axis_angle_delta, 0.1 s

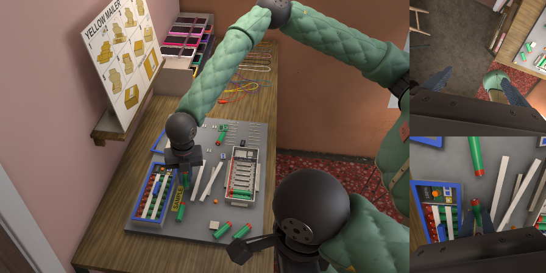R 844 80 51, 0 0 -100, -99 -17 0, 17. L 631 536 325, 0 0 -100, 0 -100 0, 110. Camera 741 786 865, 4 -74 -67, -100 -4 -2

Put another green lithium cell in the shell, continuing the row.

right position: -0.6 0.0 2.9; rotation: 0.06 -0.31 0.95 2.4; gripper: 1.4
left position: -0.1 0.0 0.0; rotation: -0.96 -0.26 -0.14 0.1
